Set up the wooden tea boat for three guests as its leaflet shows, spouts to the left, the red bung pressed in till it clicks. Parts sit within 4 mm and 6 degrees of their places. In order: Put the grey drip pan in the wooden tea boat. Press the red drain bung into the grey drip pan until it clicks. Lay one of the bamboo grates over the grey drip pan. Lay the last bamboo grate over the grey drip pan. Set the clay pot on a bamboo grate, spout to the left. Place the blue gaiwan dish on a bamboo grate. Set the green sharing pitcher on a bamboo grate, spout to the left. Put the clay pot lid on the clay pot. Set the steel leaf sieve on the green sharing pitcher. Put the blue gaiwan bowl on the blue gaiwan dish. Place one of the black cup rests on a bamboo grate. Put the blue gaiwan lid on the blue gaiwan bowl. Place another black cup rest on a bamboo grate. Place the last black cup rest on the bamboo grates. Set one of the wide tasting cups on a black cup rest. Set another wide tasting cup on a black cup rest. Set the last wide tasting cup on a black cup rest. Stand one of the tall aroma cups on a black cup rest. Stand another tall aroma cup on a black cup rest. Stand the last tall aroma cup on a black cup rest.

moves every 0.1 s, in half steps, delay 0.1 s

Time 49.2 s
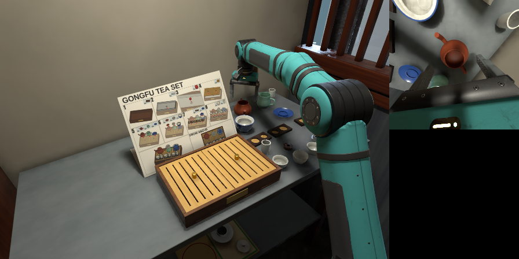C534 R553639505500600500408500539102

hold
hold
hold
R498496496
R496496496
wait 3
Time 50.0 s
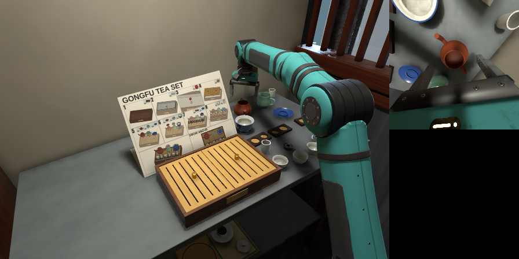C534 R553639505500600500408500539102

R500512498
R500528500500498500500
R500548500
R500558500
R498560498
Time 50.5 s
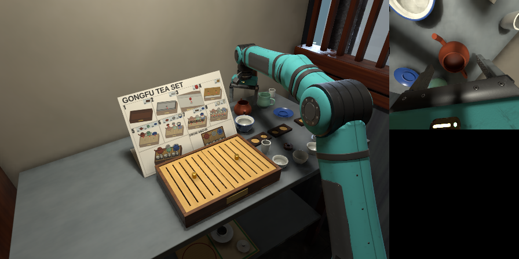C534 R553645505500600500408500538102

R498556498
R498546498
R500534498
R500522496
R500512496
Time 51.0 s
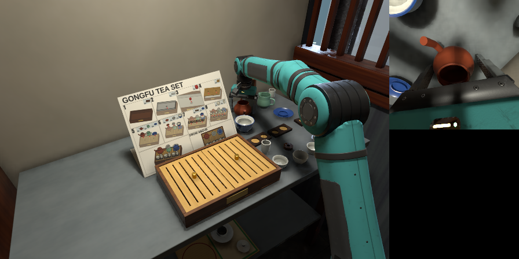C534 R553656505500600500408500538102

hold
R500500498
hold
R500498498500500500475
hold
hold
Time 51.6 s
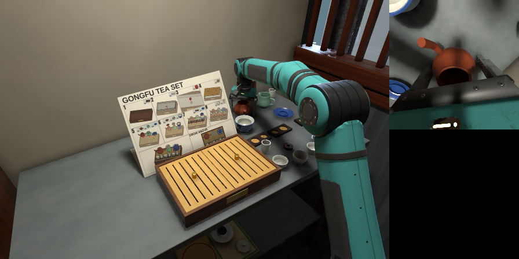C534 R553658505500600500408500538094

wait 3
R498486498
R500472496
R503440490
R510412477502502500500
R519392450502506500500
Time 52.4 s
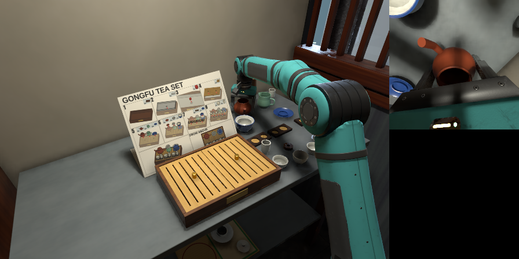C534 R553654505500600500408500538085

R528390423500510500500
R532412394500516500500
R528440379500522500500
R515468366500526500500
R502486363498528500500
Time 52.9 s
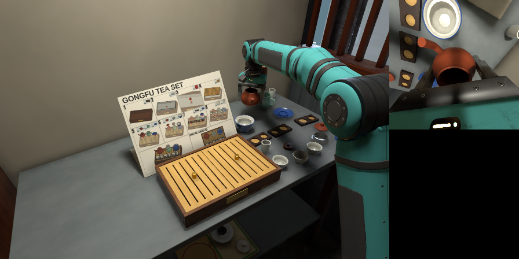C534 R559634488499600501412499547085

R486494365498530500500
R473498368498530500500
R457496372500530500500
R445496375500530500500
R434496380500530500500
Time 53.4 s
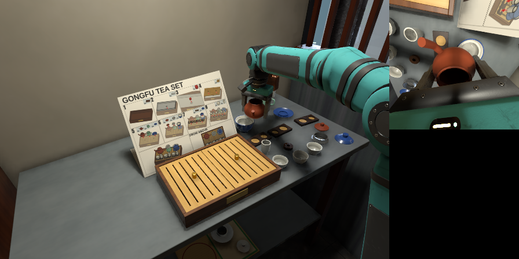C534 R556633458499600501425499566085

R424496387498530500500
R417496394498530500500
R409496398498530500500
R404496403498530500500
R400498407498530502500
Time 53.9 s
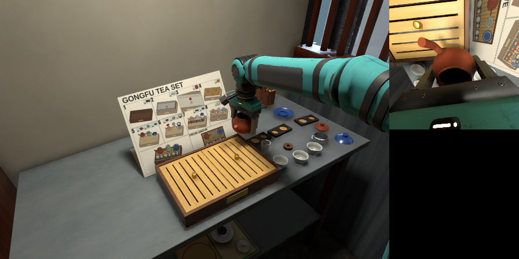C534 R539633433500600501443499582085

R395496414500530502500
R391496418500530502500
R388496423500530502500
R386496427498530502500
R383496431498528502500
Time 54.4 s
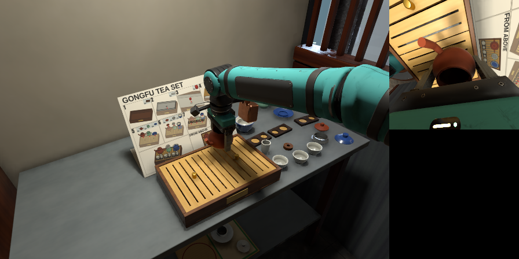C534 R515633414500600502464499593085

R379496438498526500500
R382496445498522500500
R391498457498518502500
R417498470498512502500
R444500481
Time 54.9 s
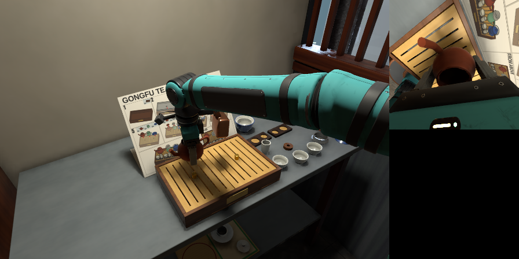C534 R492633401501600501482499598085

R471504493500502502500
R488510497
R498508500
hold
hold
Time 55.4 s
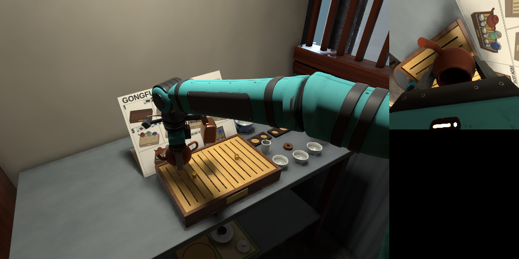C534 R482635398500600501486499599085

hold
hold
hold
R504496500
hold
hold
R504496500
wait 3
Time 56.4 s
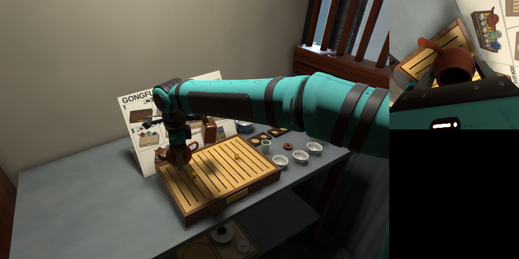C534 R482635399500600501486499599085

R502508500
R502518502500502500500
R502530502
R502534500
R502534500
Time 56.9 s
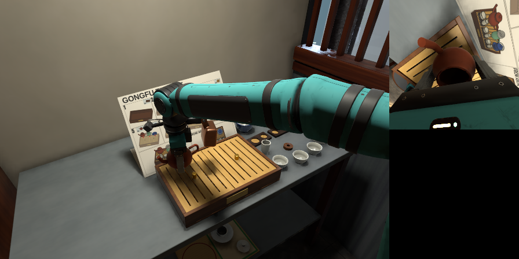C534 R482639399500600501486499599085

R502530500
R502520500
R502510498
R502504498
hold
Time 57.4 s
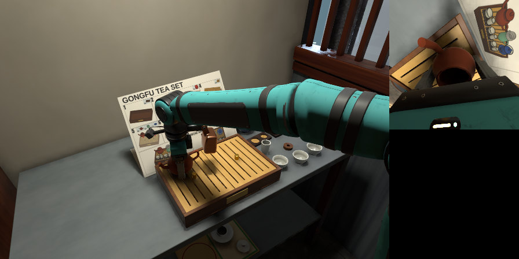C534 R482645399500600501486499599085

hold
R502498500500500500512
hold
hold
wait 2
R502488498
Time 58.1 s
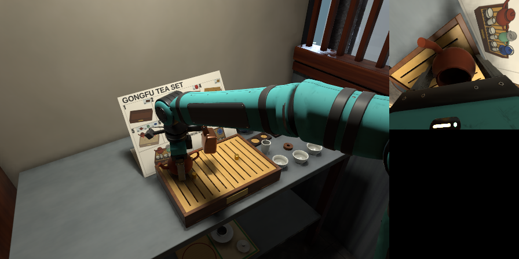C534 R482645399500600501486499599097

R502474498
R504444500
R506418501
R519406512
R537414528
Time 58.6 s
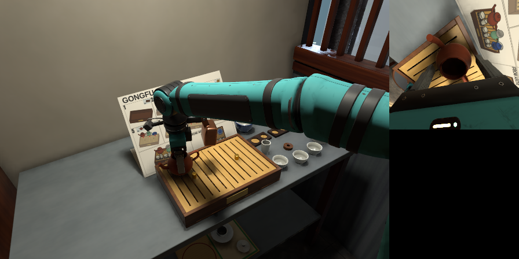C534 R482635399500600501486499599097

R568442556500502500500
R594470577500504500503
R614488593
R623496600500506500504
R627498602502506500500
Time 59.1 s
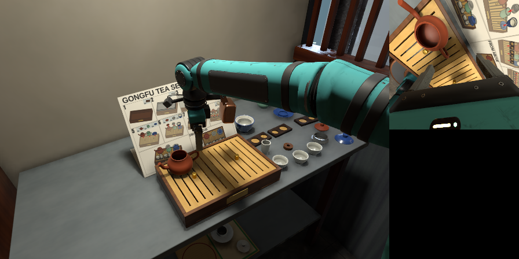C534 R500625414499600500488500599105

R627500602502506500504
R627498602502506498500
R627498602500506498500
R625498604500506498500
R627500604502506498500
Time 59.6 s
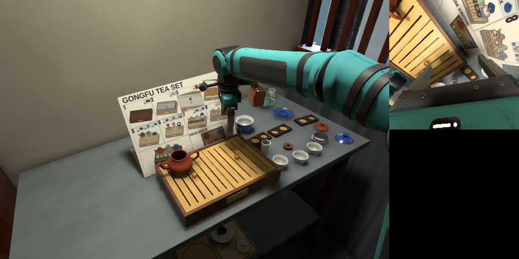C534 R528625437499600500493500600109

R625498604502506498500
R627500602502506498500
R625498602502506500500
R625500602502506500500
R625498602502506498500
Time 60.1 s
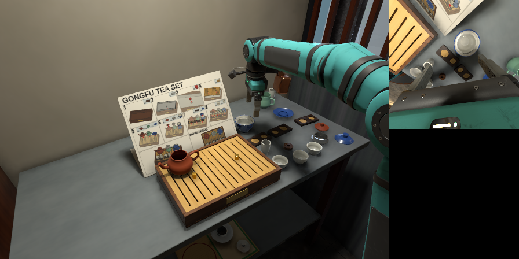C534 R556625460499600500497500600109

R625502604500506498500
R625510604500506498500
R623524604
R621546601502504498500
R616568595502504498500
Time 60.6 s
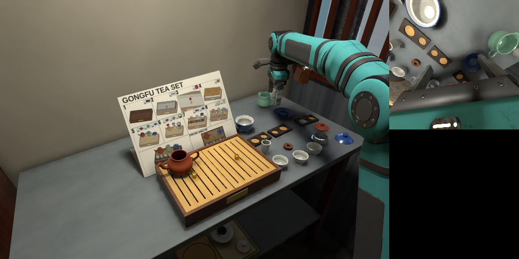C534 R584628484499600500501500600109

R596586579
R570594557
R537584532502502500500
R518568514
R504544504
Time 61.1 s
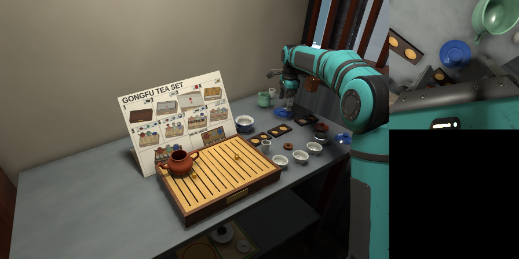C534 R601647498499600500503500600109

R500524498
R498508498
hold
hold
hold
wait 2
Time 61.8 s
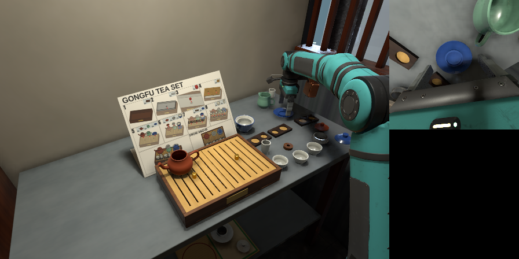C534 R602652498499600501503499600109

R498496496
R496496496
hold
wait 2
R500510498
R500522500
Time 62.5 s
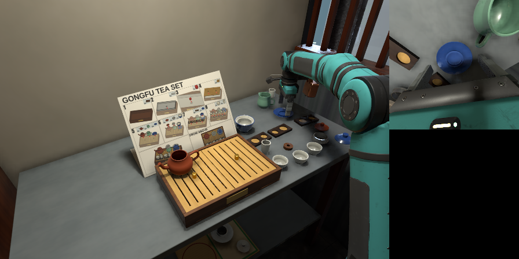C534 R601652498499600501503499600109

R500532500
R500528500
R500518498
hold
hold
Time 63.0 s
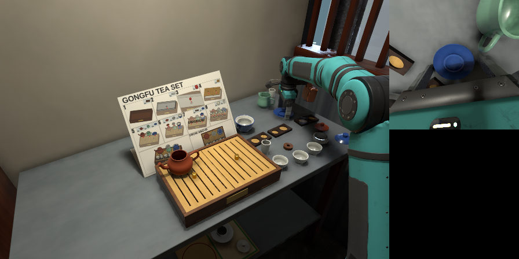C534 R601658499499600501503500600109

hold
R500498498500500500478
hold
hold
hold
hold
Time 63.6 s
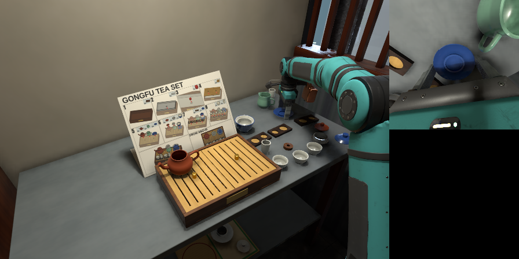C534 R601658499499600500503500600092

hold
R498486498
R498472498
R498440498
R498414496
R491400489500498500500
R480406476500494500500
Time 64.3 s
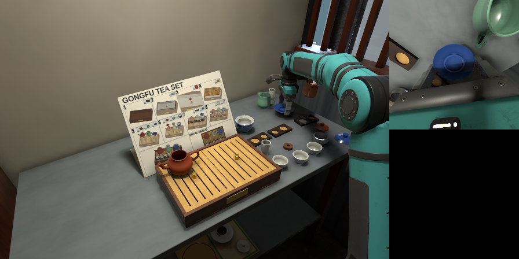C534 R601650499499600500503500600092

R455434450500488500500
R430462423500480500500
R407484397500474500500
R394492384500470500500
R390496380500468500500
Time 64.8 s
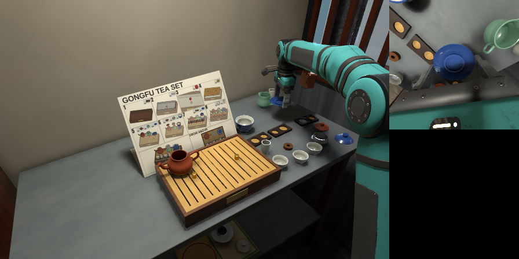C534 R590637487500600501492499600092

R390496380500468500500
R389498378500468502500
R389498378500468502500
R387498379498468502500
R387498379498466500500
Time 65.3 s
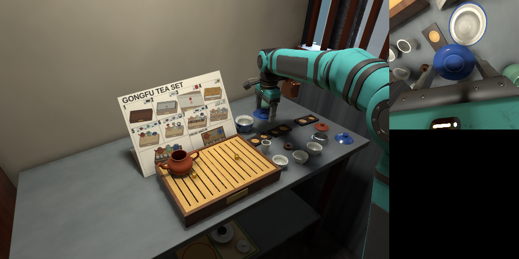C534 R565637460500600501468499595092

R387500379498466500500
R390504380500468500500
R399506390500472502500
R410506402500474502500
R437504430498482502500
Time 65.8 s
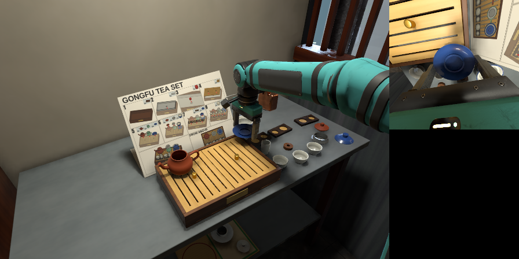C534 R540638434500600501446499584092

R462502458498490502500
R484500483
hold
hold
hold
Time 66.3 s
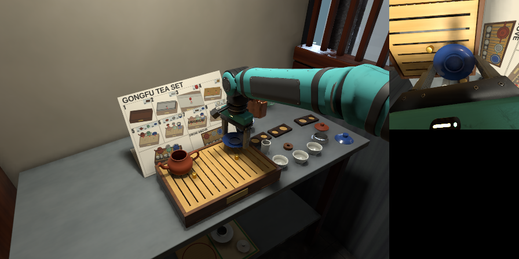C534 R532639424499600500439499579092

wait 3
R502498498
hold
hold
R500506500
R500516500500498500500
R500524500
R500526498
R502522498
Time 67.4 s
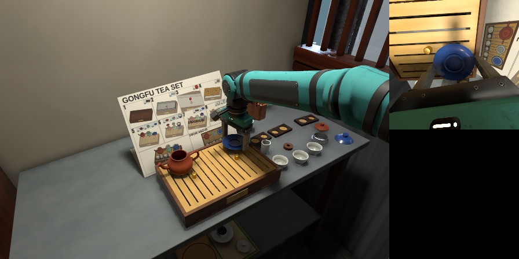C534 R531642425499600500438499579092

R502514498
R502506500
hold
hold
R500500498500500500512
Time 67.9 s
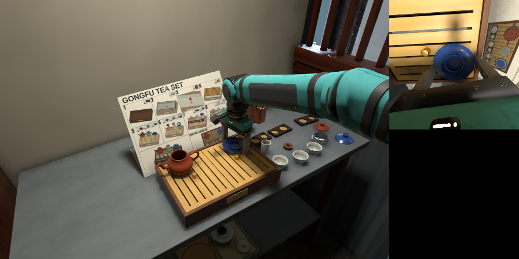C534 R532645425499600500438500579092

hold
hold
hold
R500494498
R502486498
R504474500
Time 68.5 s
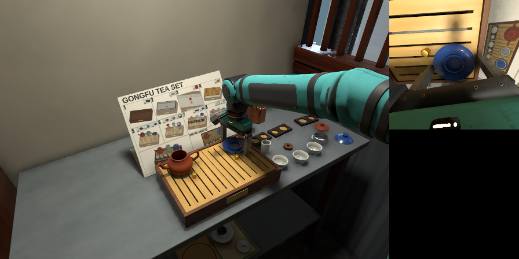C534 R531645425499600500438500579104

R512458501502504500500
R523448508500508500500
R549458529500520500500
R572476557500534500500
R585492588500548500500
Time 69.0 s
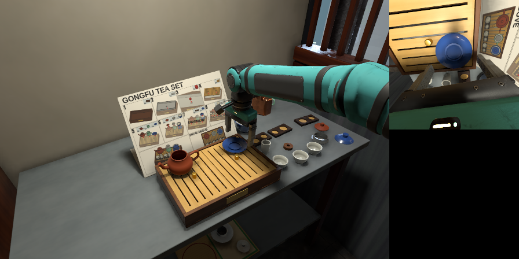C534 R537637428499600500444499583104

R585496610500556500497
R579496627500560500500
R574498635500562498495
R566498640500564498500
R562498641500564498494
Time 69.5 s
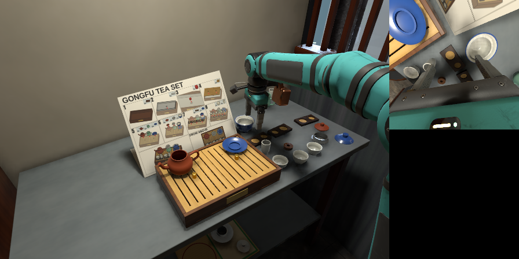C534 R555636454499600500485500599096

R558498643502564498500
R556498643502564498496
R554498643502562500500
R554498643502562500500
R554498641500562500500
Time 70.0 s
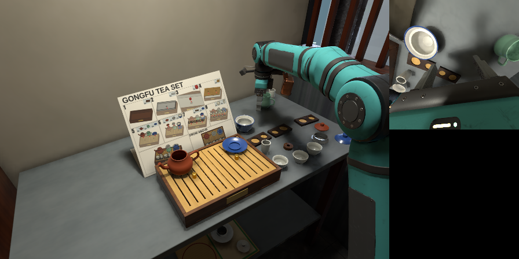C534 R568636486499600500535500594086

R556498639500562500500
R555498631500558500500
R552498617502550500500
R539500587502536498500
R525500554502522500500
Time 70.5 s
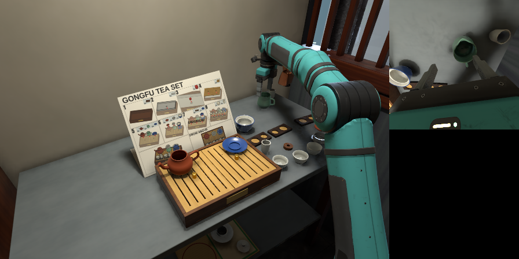C534 R581636516499600500572501570086

R510504523
R503508508
hold
hold
hold
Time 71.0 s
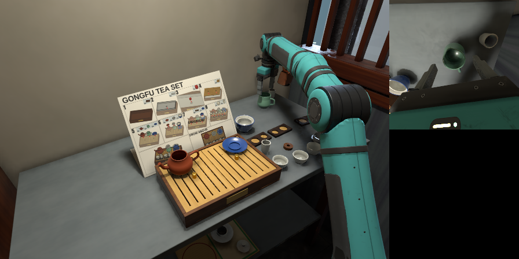C534 R583638521499600500576500565086

hold
hold
hold
R498496496
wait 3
R498500498500498500500
R500506498500494500500
R500524496500492498500
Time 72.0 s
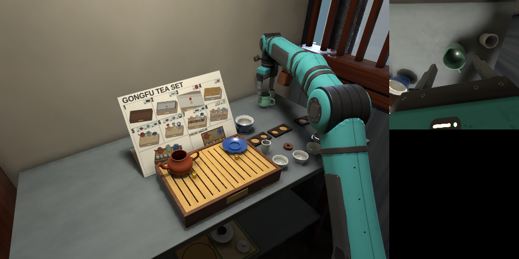C534 R583638521499600500576500565086

R502542496500490498500
R500556496
R500562498
R498558498
R498552498
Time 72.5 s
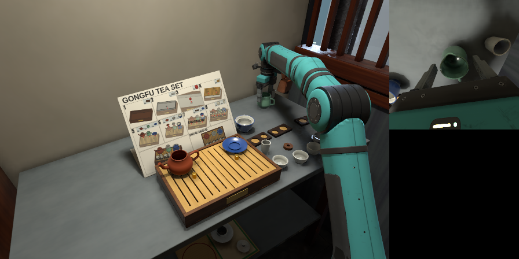C534 R583649521500600500572500569086

R500538496
R500530496
R500516498
R498508498
R500502498
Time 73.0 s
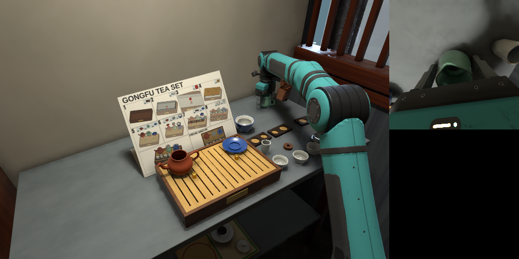C534 R583658521500600500572500569086

R500500498
R500498498
R500498498500500500475
hold
hold
hold
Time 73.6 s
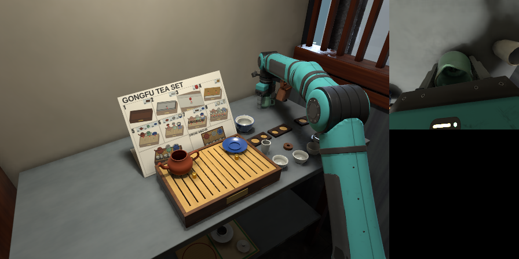C534 R583658521500600500572500569069

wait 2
R498488498
R498474496
R497446488500498500500
R496420476500496500500
R486398445500490500500
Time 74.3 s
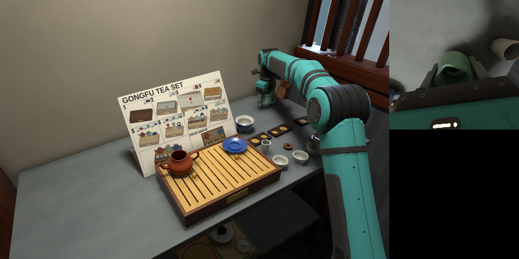C534 R583653520500600500572500570069

R477392414502482500500
R462392381500472500500
R452402364500464500500
R442428359500458500500
R436456360500454500500
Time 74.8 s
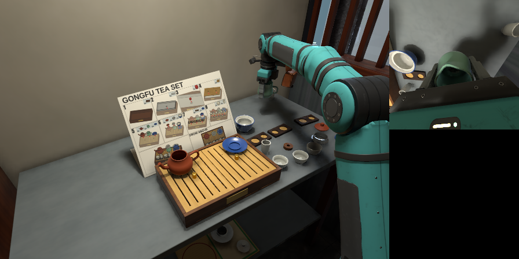C534 R577633502500600500560500580069

R428478362500454500500
R422490365498454500500
R416496368498454500500
R413496372498454500500
R409496374500454500500
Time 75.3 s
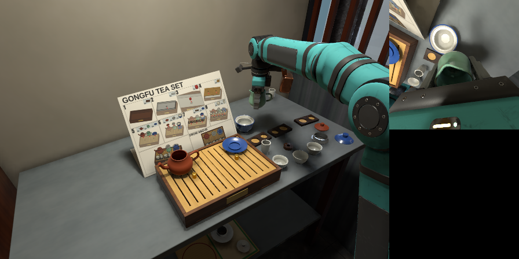C534 R559628469500600501525499597069

R407496377500456500500
R403496377500456500500
R402496381500456500500
R398496384500454500500
R396498386498454500500
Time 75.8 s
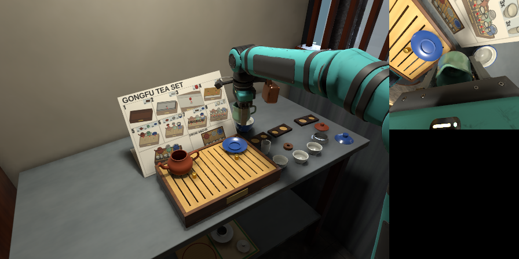C534 R537627441501600501490499599069

R392498388498456500500
R393498392498458502500
R400496405500464502500
R414496420500472502500
R440496446500482502500
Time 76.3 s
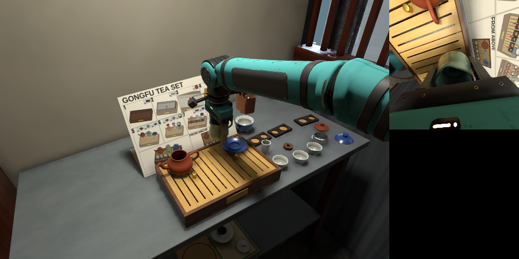C534 R514628418501600501459499591069

R465498467
R485496487
R496496496498500500500
hold
hold
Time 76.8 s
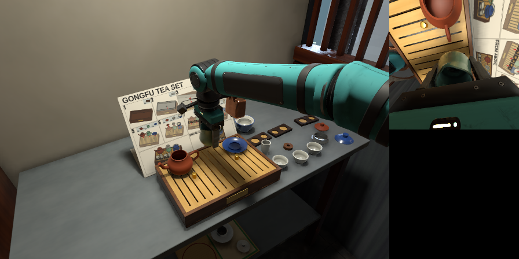C534 R508627412500600501453500588069

hold
hold
hold
R502498500
R504498500
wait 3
R500508498
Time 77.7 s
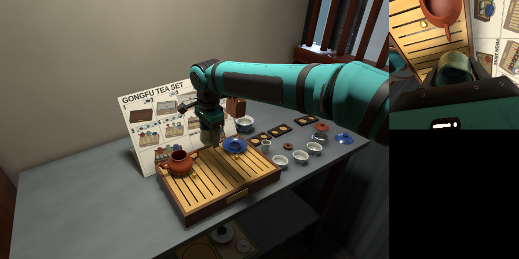C534 R508628412500600500453500588069

R500520498500502500500
R500536500
R502544500500502500500
R502550500
R502550498
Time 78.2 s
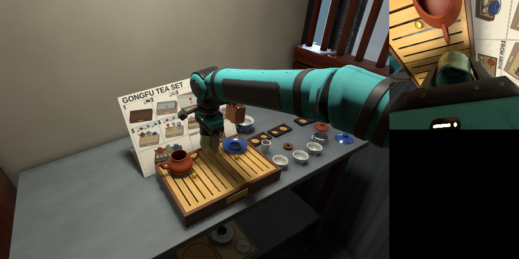C534 R508635413500600500454500589069

R502542498
R502536498
R502526498
R502518498
R502510498
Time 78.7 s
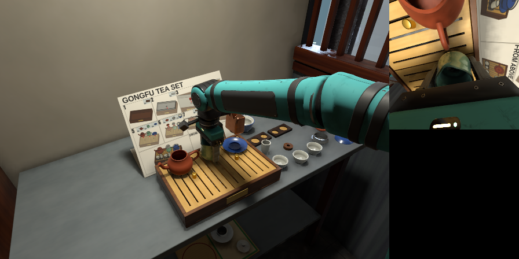C534 R508644413500600500454500589069

R500504500
hold
hold
hold
R502500498500500500513
hold
